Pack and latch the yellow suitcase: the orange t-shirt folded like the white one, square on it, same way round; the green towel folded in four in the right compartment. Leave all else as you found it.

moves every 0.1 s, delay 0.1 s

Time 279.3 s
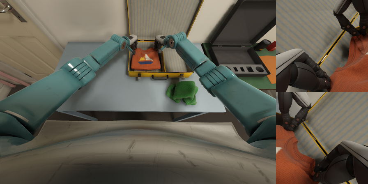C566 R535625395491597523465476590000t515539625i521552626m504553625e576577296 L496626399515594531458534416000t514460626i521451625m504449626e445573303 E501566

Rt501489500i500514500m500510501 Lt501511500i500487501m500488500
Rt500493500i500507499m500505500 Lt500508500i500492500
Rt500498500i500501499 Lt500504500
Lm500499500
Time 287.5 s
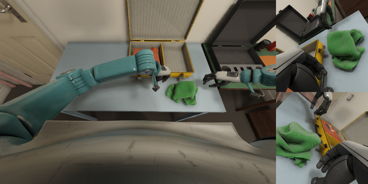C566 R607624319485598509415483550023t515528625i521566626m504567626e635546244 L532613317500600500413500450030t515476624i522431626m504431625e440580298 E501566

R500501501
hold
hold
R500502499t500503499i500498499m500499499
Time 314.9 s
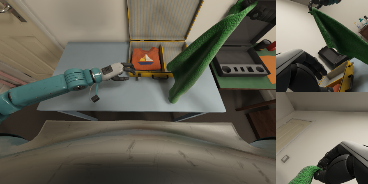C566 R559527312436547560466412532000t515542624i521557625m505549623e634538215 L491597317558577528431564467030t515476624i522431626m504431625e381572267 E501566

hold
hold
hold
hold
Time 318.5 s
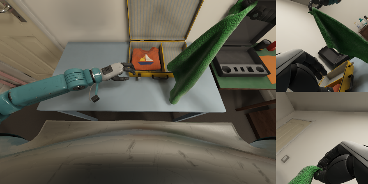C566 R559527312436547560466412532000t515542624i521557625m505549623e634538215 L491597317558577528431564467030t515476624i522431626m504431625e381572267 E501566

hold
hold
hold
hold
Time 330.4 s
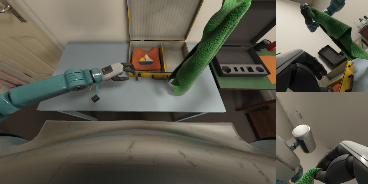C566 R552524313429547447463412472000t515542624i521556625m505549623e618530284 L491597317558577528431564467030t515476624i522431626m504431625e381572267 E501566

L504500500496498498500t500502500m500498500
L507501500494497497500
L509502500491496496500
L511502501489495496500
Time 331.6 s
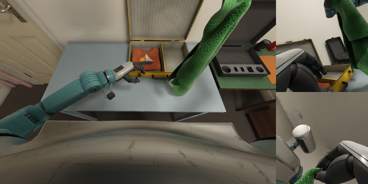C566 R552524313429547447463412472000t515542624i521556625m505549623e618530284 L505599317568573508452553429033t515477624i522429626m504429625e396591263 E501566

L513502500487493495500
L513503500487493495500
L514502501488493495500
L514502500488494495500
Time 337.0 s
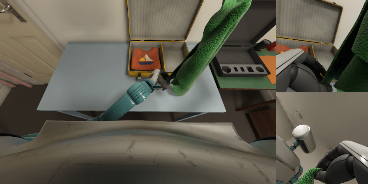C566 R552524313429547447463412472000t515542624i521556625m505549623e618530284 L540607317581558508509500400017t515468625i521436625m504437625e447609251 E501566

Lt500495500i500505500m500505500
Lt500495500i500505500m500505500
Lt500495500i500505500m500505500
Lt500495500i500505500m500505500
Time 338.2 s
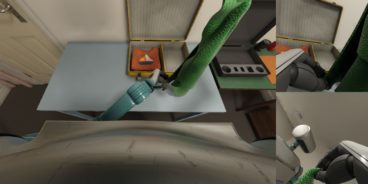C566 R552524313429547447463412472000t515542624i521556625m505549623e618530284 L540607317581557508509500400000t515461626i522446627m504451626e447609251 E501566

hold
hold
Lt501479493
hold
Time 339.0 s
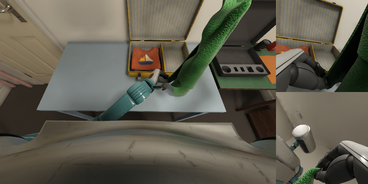C566 R552524313429547447463412472000t515542624i521556625m505549623e618530284 L540607317581558508509500400000t515460626i523447627m504451626e447609251 E501566

hold
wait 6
R500499501500502500500 L499500500
R500498501500505500500 L498499500500500501500
R501497501500508500500 L495497501501501502500
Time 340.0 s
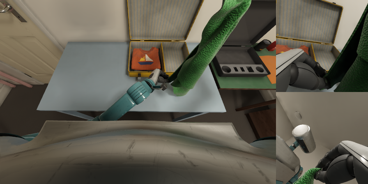C566 R552524313429547448463412472000t515542624i521556625m505549623e618530284 L540607317581557508509500400000t515460626i523447627m504451626e447609251 E501566

R501497502500511501500 L494495501501502503500
R500496503500513501500 L492494502501502503500
R500496504499515501500 L490493502501502504500
R500496505499516501500e514498478 L489492503501502504500
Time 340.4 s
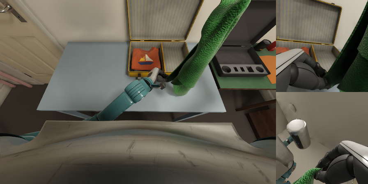C566 R551522315421546459460411478000t515542624i521556625m505549623e623530278 L538606317580560507507502400000t515460626i523447627m504451626e445609254 E501566

R500496505500517501500e513496478 L489491503501502504500
R500496505500517501500e512500479 L488490504501502503500
R501497505500516501500e511502478 L487490504501502503500e489495514
R500498506500516501500 L487490504501502504500e485493520
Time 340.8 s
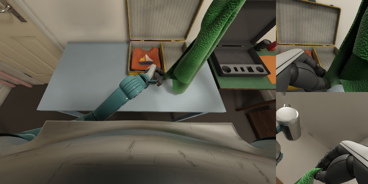C566 R551520317413545478457411488000t515542624i521556625m505549623e628530269 L533602318576564506504504400000t515460626i523447627m504451626e442608258 E501566

R500498506500516501500 L487488504501502504500e482490523
R500498506500516501500 L486489504501502504500e484492520
R500498506500516501500 L485488505501502504500e487493517
R499499507500516501500 L485488506501502504500e486491518
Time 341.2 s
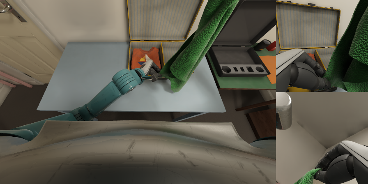C566 R551520321410543498457410499000t515542624i521556625m505549623e632531261 L527598320573568505501506400000t515460626i523447627m504451626e435605266 E501566

R499499507500516501500 L485487505501502504500e486490518
R500499507500516501500 L485487506502502504500
R500500508499517500500 L485486506503502505500
R500500509499517499500 L484485508504502506500
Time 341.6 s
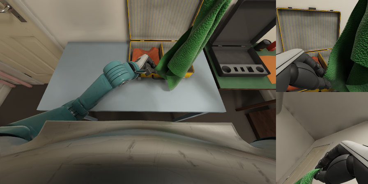C566 R551519324411542519459409509000t515542624i521556625m505549623e634532253 L521593322569572504498508400000t515460626i523447627m504451626e430601273 E501566

R499500510500516499500 L484484509505502506500
R499500510500515499500 L483483511505502506500
R499501511499515500500 L483482512504501506500
R499500511499515500500 L483482512504501505500
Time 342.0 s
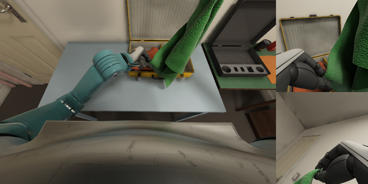C566 R551519329419544539461410519000t515542624i521556625m505549623e635533248 L514586326563578507494514401000t515460626i523447627m504451626e426597279 E501566

R499500511500515499500 L482482512504501505500
R499500511500515499500 L482482512504502505500t501479493
R499501511500514500500 L483482512504502505500
R500501509500511500500 L486486511504501504500
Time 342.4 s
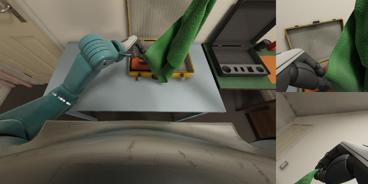C566 R551520335429544555465410528000t515542624i521556625m505549623e635533247 L506579331557582511491519402000t515460626i523447627m504451626e422591285 E501566

R500501507499509499500 L489489508503500504500
R499500505499508499500 L491491506502500503500
R498501505500508500500e499514507 L490489507502501503500e498496504
R498502507500511500500e498519510 L486488509503501504500e488486508
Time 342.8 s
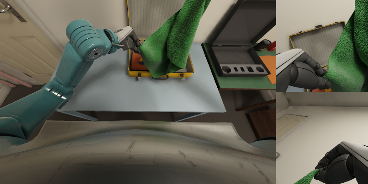C566 R551520338438546564469411533000t515542624i521556625m505549623e635534248 L501574335552584514489523403000t515460626i523447627m504451627e419587288 E501566

R499501510500514500500 L483485511504501505500e484482510
R499500509500516499500 L481484511505502506500
R498500507500515499500 L481484510505502506500
R498501506498514499500 L481485509505502506500
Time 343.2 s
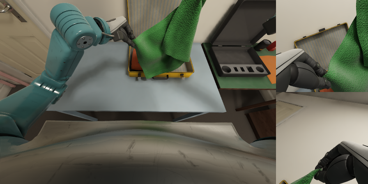C566 R551521342451546574475411539000t515542624i521556625m505549623e634541253 L494568339547587518485527405000t515460626i523447627m504451627e414581291 E501566

R498502506495511498500 L481486508505502506500
R497504506492507496500 L479486508505502506500
R496508506489504495500 L478485508505503506500
R496511506488503495500 L478485508505503506500
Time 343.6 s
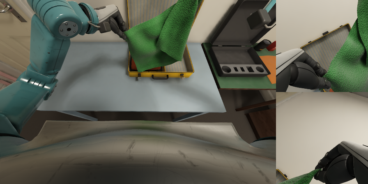C566 R550522345465553577479415548000t515542624i521556625m505549623e632543260 L486562343540589523480533408000t515460626i523447627m504451627e409576293 E501566

R496515506488502495500 L478486507506503507500
R495519506487502494500 L478487507506503507500
R494522505487502494500 L477487507506503507500
R493524504488502495500 L478488506506503507500
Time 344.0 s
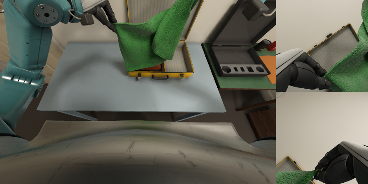C566 R549529347472568568475427563000t515542624i521556625m505549623e629542267 L476556347532590529472538412000t516460626i523446627m504451626e402571292 E501566

R493525504488502495500 L479489505505503506500
R494526504488502495500 L480491504505503506500
R494525504489502495500 L481492504505502506500
R495523503491502496500 L484494503504502505500
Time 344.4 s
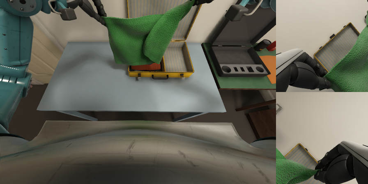C566 R546540348479581555472441576000t515542624i521556625m505549623e625543274 L467552349525590534465542416000t516460626i523446627m504451626e396566290 E501566

R496519502492502497500 L487495502504502504500
R497515501494501498500 L491496501503501503500
R497509500496501498500 L493498501502501502500
R499505500
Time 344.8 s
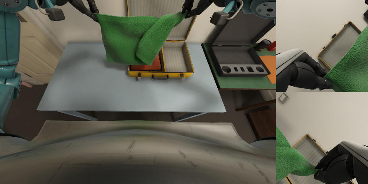C566 R545548349484587546471451583000t515542624i521556625m505549623e622544278 L461550350521590539460544420000t516460626i523446627m504451626e392564287 E501566

L499500500
hold
hold
hold
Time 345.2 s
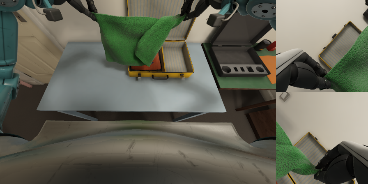C566 R544550349485588544471453584000t515542624i521556625m505549623e621545279 L460549351520590540459544420000t516460626i523446627m504451626e391564287 E501566

hold
hold
hold
hold
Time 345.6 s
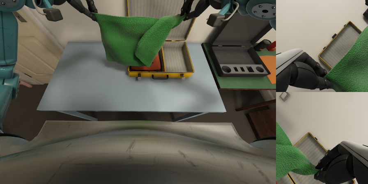C566 R544550349485588545471453584000t515542624i521556625m505549623e622545279 L460549350520590540459544420000t516460626i523446627m504451626e391564287 E501566

hold
hold
hold
hold
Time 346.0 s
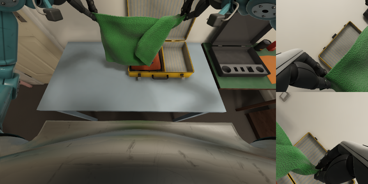C566 R544550349485588545471453583000t515542624i521556625m505549623e622545279 L460549350520590540459544420000t516460626i523446627m504451626e391564287 E501566

hold
hold
hold
hold
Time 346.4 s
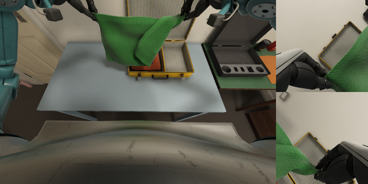C566 R544550349485588545471453583000t515542624i521556625m505549623e622545279 L460549350520590540459544420000t516460626i523446627m504451626e391564287 E501566

hold
hold
hold
hold
B500503500
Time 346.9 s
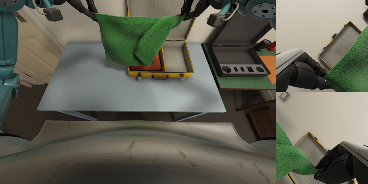C566 R544550349485588545471453583000t515542624i521556625m505549623e622545279 L460549350520590540459544420000t516460626i523446627m504451626e391564287 E501566

B500511500
B500521500
L497500500500500500500 B500532500
B500542500
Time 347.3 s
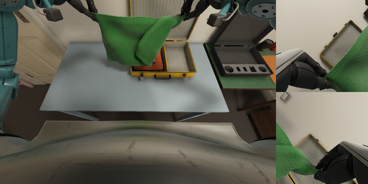C566 R544550349485588545471453583000t515542624i521556625m505549623e621545279 L460549350520590540459544420000t516460626i523446627m504451626e391564287 E501566

B500551500
B500557500
B500562500
L499500500 B500565500
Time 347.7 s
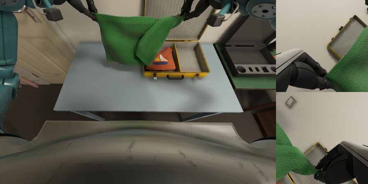C566 R544550349485588545471453583000t515542624i521556625m505549623e621545279 L460549350520590540459544420000t516460626i523446627m504451626e391564287 E501566

B500567500
B500566500
B500563500
B500558500
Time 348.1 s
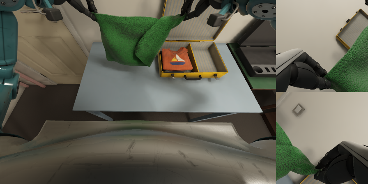C566 R544549349485588545471453583000t515542624i521556625m505549623e625545279 L460549351520590540459544420000t516460626i523446627m504451626e395564287 E501566

B500551500
B500543500
B500534500
B500524500
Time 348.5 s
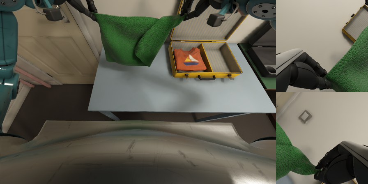C566 R544549349486588545471453584000t515542624i521556625m505549623e624545279 L460549351520590540459544420000t516460626i523446627m504451626e393564287 E501566

B500514500
hold
hold
hold
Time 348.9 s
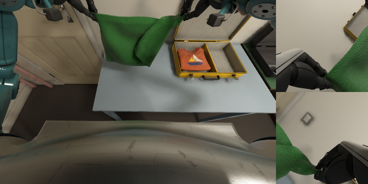C566 R544549349485588545471453584000t515542624i521556625m505549623e622545279 L460549351520590540459544420000t516460626i523446627m504451626e391564287 E501566

hold
hold
hold
hold
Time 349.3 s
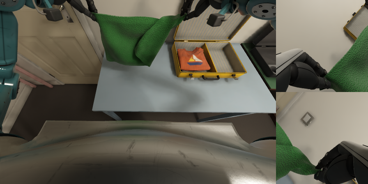C566 R544550349485588545471453583000t515542624i521556625m505549623e622545279 L460549350520590540459544420000t516460626i523446627m504451626e391564287 E501566

hold
hold
hold
hold
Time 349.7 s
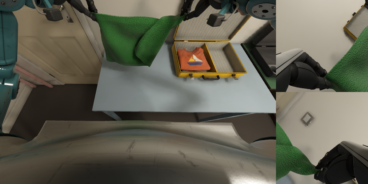C566 R544550349485588545471453583000t515542624i521556625m505549623e622545279 L460549351520590540459544420000t516460626i523446627m504451626e391564287 E501566

hold
hold
hold
hold
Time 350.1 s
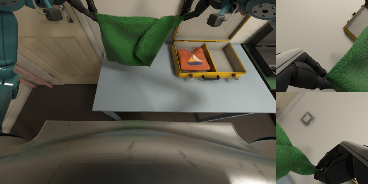C566 R544550349485588545471453583000t515542624i521556625m505549623e622545279 L460549350520590540459544420000t516460626i523446627m504451626e391564287 E501566

hold
hold
hold
hold
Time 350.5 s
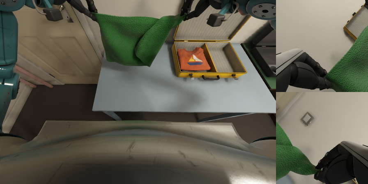C566 R544550349485588545471453583000t515542624i521556625m505549623e622545279 L460549350520590540459544420000t516460626i523446627m504451626e391564287 E501566

hold
hold
hold
R500501499502500501500 L500501499
R500502498505500502500 L499502499
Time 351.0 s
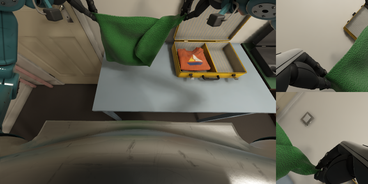C566 R544550349485588545471453583000t515542624i521556625m505549623e622545279 L460549351520590540459544420000t516460626i523446627m504451626e391564287 E501566

R499504497508500503500 L498503498499500500500
R499506496511500504500 L498504497
R499507495514500505500 L498506497499501501500
R499508494515500506500 L498506496499501501500
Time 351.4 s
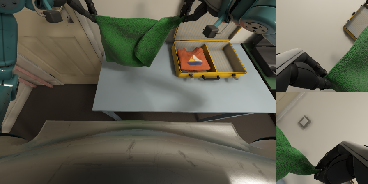C566 R544551348482582554473443578000t515542624i521556625m505549623e624548275 L460551350520590539459544420000t516460626i523446627m504451626e390564286 E501566

R499509494516499506500 L498506496
R498509494516499506500 L497506496499500501500
R498508495516500506500 L497506497498501501500
R498508495517500506500 L497506497
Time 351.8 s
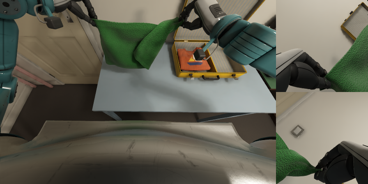C566 R543554346475567570478425563000t515542624i521556625m505549623e626556267 L459553348519591537458542420000t516460626i523446627m504451626e389565284 E501566

R498509495517500506500 L497506497
R498508495517500506500e495525485 L498506496499500501500
R499508496516500506500e493526485 L498506496498501501500
R498508496517500505500e490529484 L497507496
